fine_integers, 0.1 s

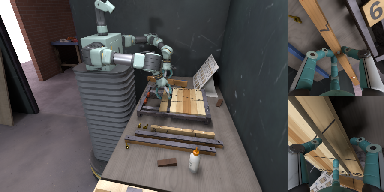R 467 -1 96, 37 0 -93, -47 86 -18, 82, tips 0 -49 146, 43 25 146, -42 24 147. L 436 287 111, 1 0 -100, -13 -99 0, 15, tips 0 23 146, 9 -9 141, -4 -9 143. Base. Camera 555 -1048 663, -21 85 -48, 97 23 -3
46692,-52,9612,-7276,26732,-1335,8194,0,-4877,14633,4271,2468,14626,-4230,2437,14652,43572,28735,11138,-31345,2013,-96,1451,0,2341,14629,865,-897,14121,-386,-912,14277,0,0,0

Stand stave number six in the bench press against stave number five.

48746,-34,9611,-7270,26669,-1395,8120,0,-4845,14632,4276,2460,14635,-4287,2403,14660,43583,28684,11409,-31345,2009,-48,28,0,558,13829,115,-115,13606,621,412,13378,-2,2,4
